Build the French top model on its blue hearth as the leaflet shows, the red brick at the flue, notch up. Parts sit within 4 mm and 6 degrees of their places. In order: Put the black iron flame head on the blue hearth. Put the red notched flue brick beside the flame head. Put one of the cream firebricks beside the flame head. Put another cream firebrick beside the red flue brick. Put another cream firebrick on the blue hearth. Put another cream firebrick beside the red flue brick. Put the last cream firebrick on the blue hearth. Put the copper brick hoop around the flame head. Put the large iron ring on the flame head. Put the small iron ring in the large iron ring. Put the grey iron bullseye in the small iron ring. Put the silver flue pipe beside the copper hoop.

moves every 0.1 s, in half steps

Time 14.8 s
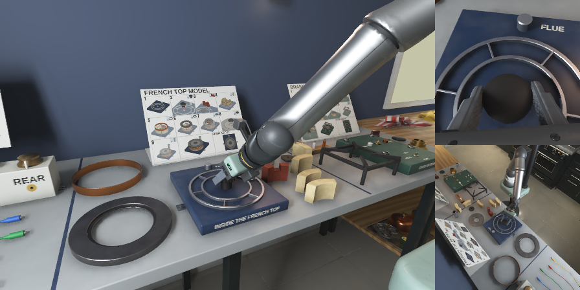C520 R505581400456571555577499563055e591474348

R501506498
hold
R500504500
R500498500500500500500
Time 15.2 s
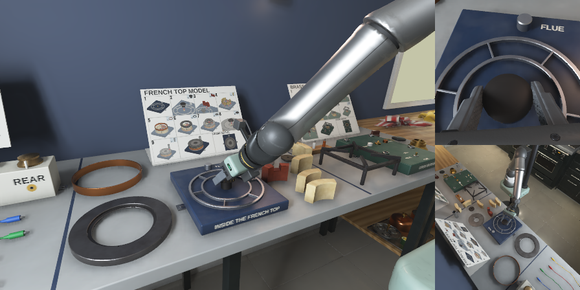C520 R505581400456571555577499563055e591474348

hold
hold
hold
hold
R500500500500500500515
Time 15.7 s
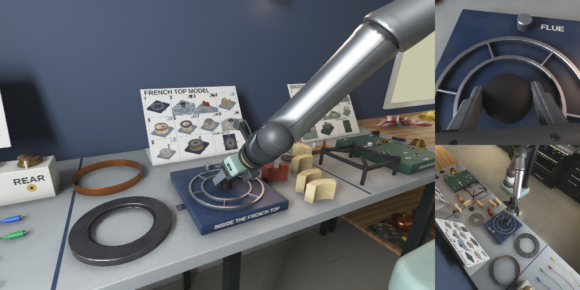C520 R505581400456571555577499563055e591474348

hold
hold
hold
hold
R500486500
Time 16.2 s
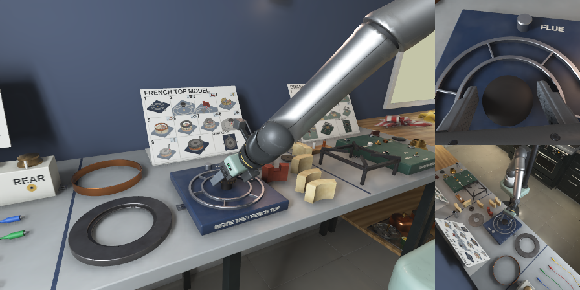C520 R505581400456571555577499563070e591474348

R500466500
R500452500
R500448500
R500456500
